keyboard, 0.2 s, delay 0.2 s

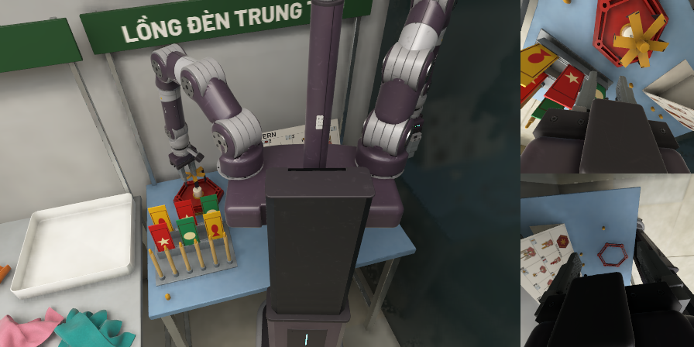R 422 757 910, 0 100 0, 34 0 -94, 94. L -321 942 994, 0 100 0, 71 0 70, 34. Base. Camera 1140, -3 69 72, 100 5 0

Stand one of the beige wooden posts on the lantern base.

L> d2 r6 s47 q6
